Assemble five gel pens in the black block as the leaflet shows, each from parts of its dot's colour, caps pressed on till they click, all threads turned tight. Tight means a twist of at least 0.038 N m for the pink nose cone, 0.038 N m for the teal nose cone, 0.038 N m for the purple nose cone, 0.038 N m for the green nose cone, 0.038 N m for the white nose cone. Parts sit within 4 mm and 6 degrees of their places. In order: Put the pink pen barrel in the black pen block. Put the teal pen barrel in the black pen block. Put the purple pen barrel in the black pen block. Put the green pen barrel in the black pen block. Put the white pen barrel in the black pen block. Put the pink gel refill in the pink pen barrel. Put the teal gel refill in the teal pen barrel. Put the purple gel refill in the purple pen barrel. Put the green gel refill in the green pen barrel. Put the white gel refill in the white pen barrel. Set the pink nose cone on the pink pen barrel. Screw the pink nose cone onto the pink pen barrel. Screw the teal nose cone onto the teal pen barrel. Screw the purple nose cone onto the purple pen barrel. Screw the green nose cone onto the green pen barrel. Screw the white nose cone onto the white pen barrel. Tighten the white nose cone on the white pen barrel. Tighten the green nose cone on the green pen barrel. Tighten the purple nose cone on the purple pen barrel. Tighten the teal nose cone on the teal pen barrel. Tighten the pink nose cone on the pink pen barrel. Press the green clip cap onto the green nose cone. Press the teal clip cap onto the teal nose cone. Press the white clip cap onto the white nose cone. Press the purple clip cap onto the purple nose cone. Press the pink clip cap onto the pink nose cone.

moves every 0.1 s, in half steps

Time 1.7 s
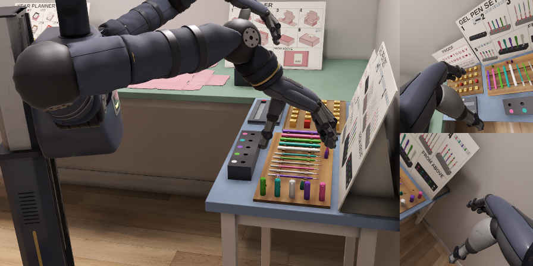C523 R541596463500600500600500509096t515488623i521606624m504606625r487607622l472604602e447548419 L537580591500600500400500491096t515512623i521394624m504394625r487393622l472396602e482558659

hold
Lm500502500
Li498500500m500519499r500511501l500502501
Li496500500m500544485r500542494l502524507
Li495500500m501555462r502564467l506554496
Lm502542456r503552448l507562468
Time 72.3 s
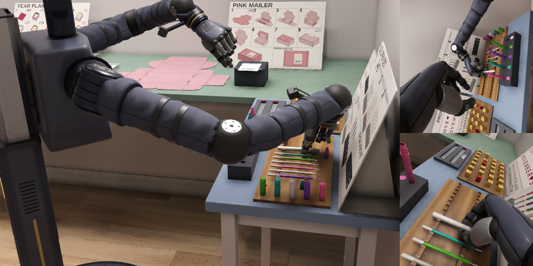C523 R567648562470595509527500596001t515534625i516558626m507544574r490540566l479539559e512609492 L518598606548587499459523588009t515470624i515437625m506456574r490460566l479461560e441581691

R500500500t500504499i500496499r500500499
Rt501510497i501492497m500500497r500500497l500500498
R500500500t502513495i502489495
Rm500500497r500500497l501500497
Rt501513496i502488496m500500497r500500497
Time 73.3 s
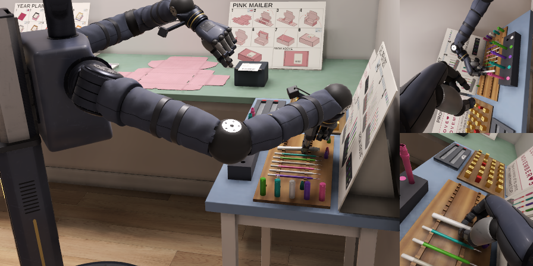C523 R567647562471595508527500596000t515536624i516556625m507544566r490541559l479540554e512609492 L518598606548588499459523588009t515470624i515437625m506456574r490460566l479461560e441581691

R490476495497492486500m500500497r500501498l500501498
R482470491493488475500
R474466486494486470500m500501498r500501498l500501498
R468468481494484470500
R466472480496484470500
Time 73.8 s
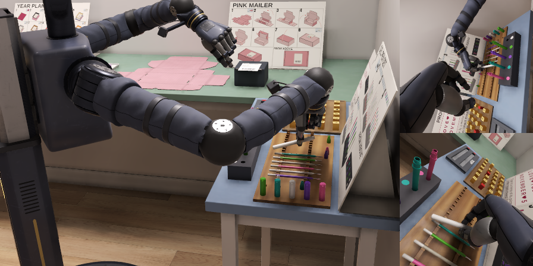C523 R562639558494600501515500599000t515536624i516556625m507545563r490542556l478541551e508605483 L518598606548587499459523588009t515470624i515437625m506456574r490460566l479461560e441582691

R464472481496484470500t502513496i502488495r499501499l500501500
R464474481498484469500
R462476481498484469500
R461478480500484468500
R461478480500484470500
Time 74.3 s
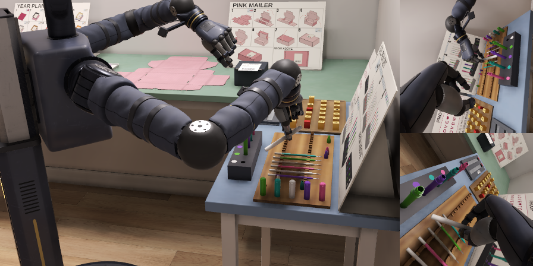C523 R553632553525597501499499600000t515536624i516556625m507545563r490542556l478542551e498600469 L518598607548588499459523588009t515470624i515437625m506456574r490460566l479461560e441582691

R461480478500484470500
R461480478502484470500
R461480478504482469500
R461482478504482469500
R459484480505484471500
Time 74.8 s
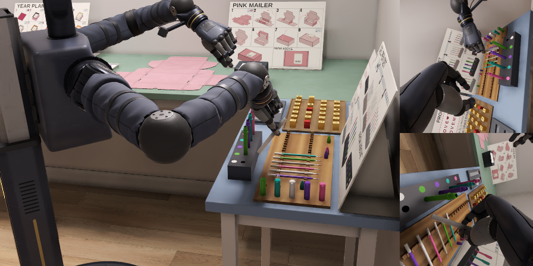C523 R543626547552585509483500599000t515536624i516556625m507545563r490542556l478542551e482589456 L518598606548588499459523588009t515470624i515437625m506456574r490460566l479461560e441582691

R459484480507484472500e429454465
R461484478508484470500e422454470
R461486478508484470500t504514495i502489496r500501500e421460474
R458488476509484471500
R459488478509484471500
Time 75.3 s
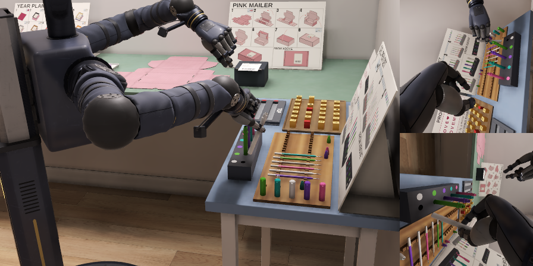C523 R532622541571566525468499595000t516536624i517556625m507545563r490543556l478542551e460577448 L518598606548587499459523588009t515470624i515437625m506456574r490460566l479461560e442581691

R459490480511484471500
R459494480511484471500t501513496
R461498484511484471500
R464502489513482470500
R477508493514482472500
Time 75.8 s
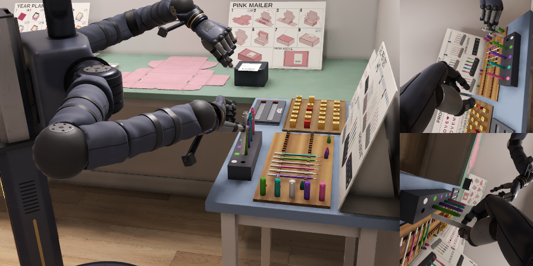C523 R522620538581540543454498589000t515536624i517556625m507545563r490543556l478542551e439588444 L518598606548587499459523588009t515470624i515437625m506456574r490460566l479461560e441582691

R489514498514484474500e465594508
R496516499509488484500e482572508
R498514501e493536505
R500514500e499516503
R500510500e499512503
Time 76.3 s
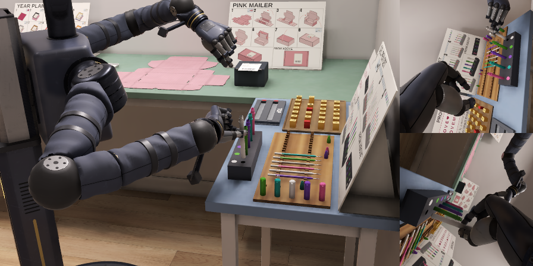C523 R521623538581530550448498585000t515536624i517556625m507545563r490543556l478542551e434604446 L518598607548587499459523588009t515470624i515437625m506456574r490460566l479461560e442582691

Re498506501
hold
hold
hold
R500500500501500502500
R500502500503500503500t503513496e496514501
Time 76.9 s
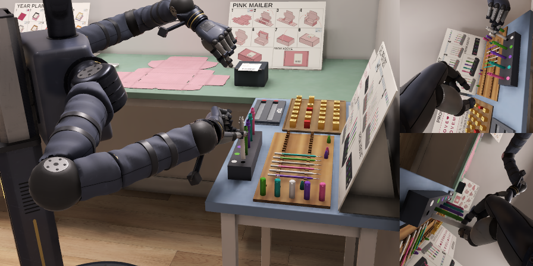C523 R521624538581530550448497585000t515536624i517556625m507545563r490543556l478542551e434605446 L518598607548587499459523588009t515470624i515437625m506456574r490460566l479461560e441582691

R500502500504502505500e498522505
R502502499504502505500e498520505
R500504500e497514503
R500506500e498504501
R500508500e500502500
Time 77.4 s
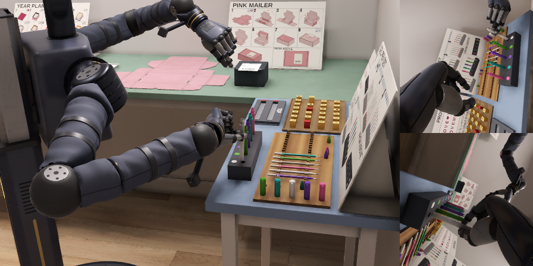C523 R521625538581531550449494586000t516536624i517556625m507545563r490543556l478542551e433609447 L518598606548587499459523588009t515470624i515437625m506456574r490460566l479461560e442582691

R500508500e500502500
R500508500e500500500
R500508500
R498510501
R500510500500498500500
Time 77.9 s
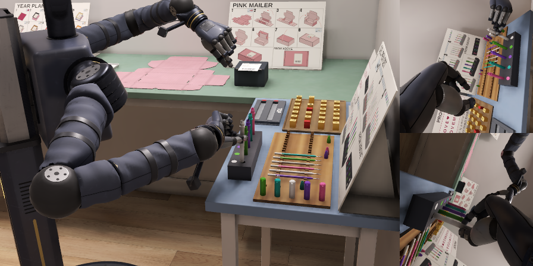C523 R521627538581531550449494586000t514536624i517556625m507545563r490543556l478542551e433609447 L517598607549587499459523588009t515470624i515437625m506456574r490460566l479461560e442582691

R500508500
hold
R500506500
Rt506513496
hold
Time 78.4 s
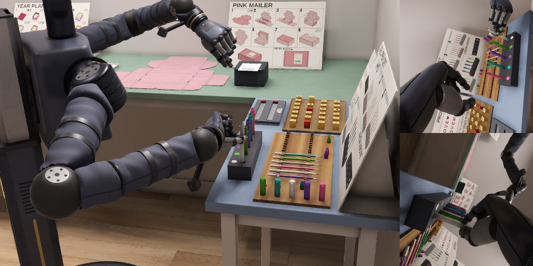C523 R521627538580531551448494585000t514536624i516556625m507545563r490543556l478542551e433610447 L517598607548587499459523588009t515470624i515437625m506456574r490460566l479461560e442582691

R502498499
R500492500
R500484500
R498476501
R498476501
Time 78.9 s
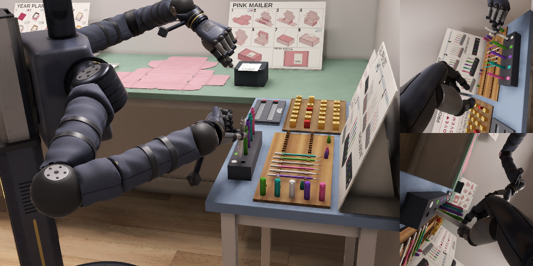C523 R521623538580531551448494585000t517536624i517556625m507545563r490543556l478542551e433609447 L518598607548587499459523588009t515470624i515437625m506456574r490460566l479461560e442582691

R500484500
R503496501
R500506500
R500508500
R500508500
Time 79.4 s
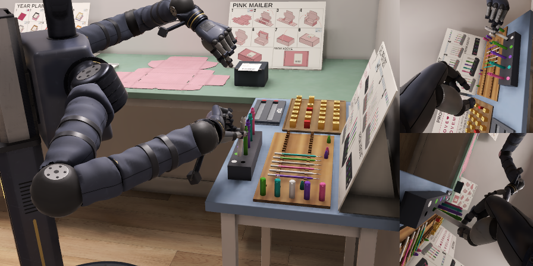C523 R521623538580531551448494585000t517536624i517556625m507545563r490543556l478542551e434608447 L518598606548587499459523588009t515470624i515437625m506456574r490460566l479461560e442582691

hold
hold
Rt501513496
hold
hold
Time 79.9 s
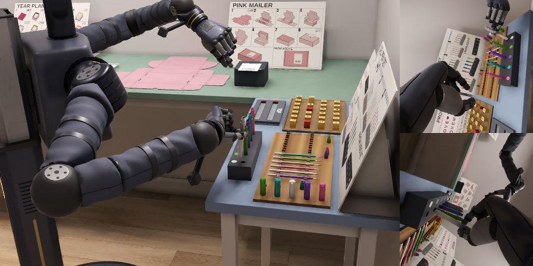C523 R521624538580531551448494585000t517536624i517556625m507545563r490543556l478542551e434609447 L518598606548587499459523588009t515470624i515437625m506456574r490460566l479461560e442582691

R500500500497500497500
R500502500493500492500
R498502501490500491500
R497500499490500491500
R497500499490500491500
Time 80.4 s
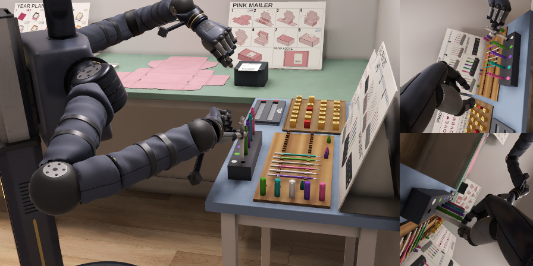C523 R521624538583529549448504585000t517536624i517556625m507545563r490543556l478542551e433607446 L518598606548587499459523588009t515470624i515437625m506456574r490460566l479461560e442582691

R500502500490500491500
R500504500
R500506500
R500508500
R500510500
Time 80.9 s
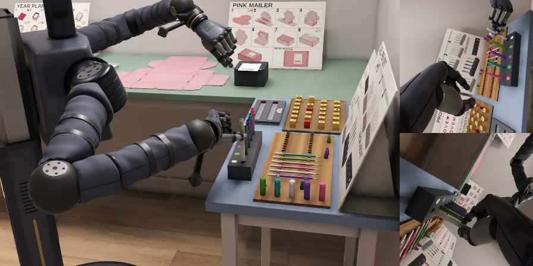C523 R521626538583527548448508585000t517536624i517556625m507545563r490543556l478542551e433606446 L518598606548587499459523588009t515470624i515437625m506456574r490460566l479461560e442582691

R500510500
R499510498
R500508500
R500506500
R498504501
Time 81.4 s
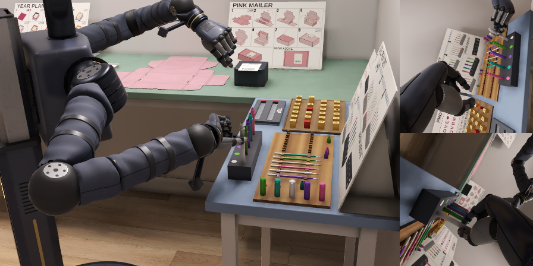C523 R521628538583527548448508585000t517536624i517556625m507545563r490543556l478542551e433607447 L518598606548587499459523588009t515470624i515437625m506456574r490460566l479461560e442582691

R498502501
Rt500513496
R500500500499500498500
hold
hold
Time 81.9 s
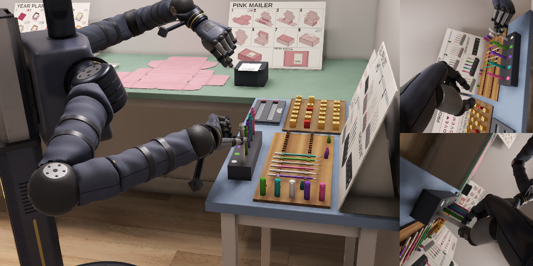C523 R521628538584527548448509585000t516536625i517556625m507545563r490543556l478542551e433608447 L518598606548587499459523588009t515470624i515437625m506456574r490460566l479461560e442582691

R500508500t502514495i502487495
R500518500
R500524500
R500526500t501514495
R500522500
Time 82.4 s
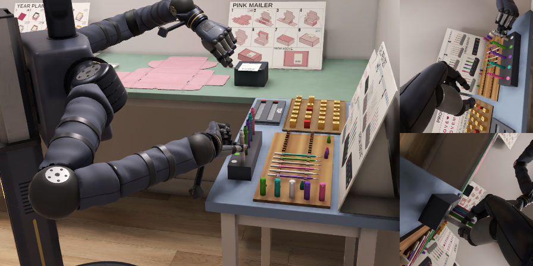C523 R521633538584527548448509585000t516536624i517556625m507545563r490543556l478542551e432609447 L518598606548587499459523588009t515470624i515437625m506456574r490460566l479461560e442582691

R500514500t501511496i501490496
R500508500t500504499i500497499
Rt500499500i500501500
Rt500498500i500502500
Rt500497500i500503500
Rt500497500i500503500
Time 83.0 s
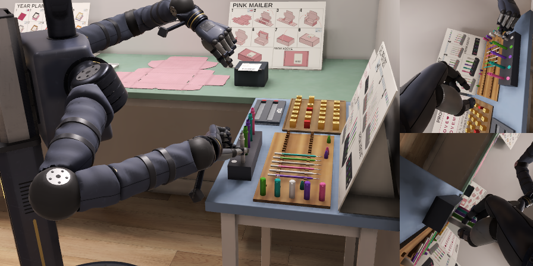C523 R521635538584527548448509585003t516534624i517559625m507545563r490543556l478542551e432610447 L518598606548587499459523588009t515470624i515437625m506456574r490460566l479461560e442582691

hold
Ri499502500m500498503r500498503l501498503
R500498500499502503500m500499504r500499503l500499503
R495496498494508513500m500499508r500498506l501498505
R487492494490514525500t499500500r500499504l500499502
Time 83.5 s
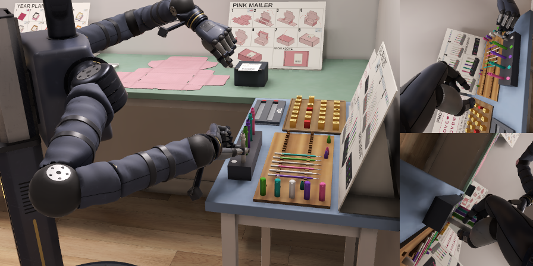C523 R521635537584531545450509586006t516532625i516562626m507543567r490542560l478541554e433606446 L518598606548587499459523588009t515470624i515437625m506456574r490460566l479461560e442582691

R479482488487516530500m500500503l500500502
R480470484487516530500m499500502r500500502l500500502e499408490
R495462479489516529500m499500502r500500502
R516460478490516531500r500500502
R533464480492518530500m500500502r500500502l501500501
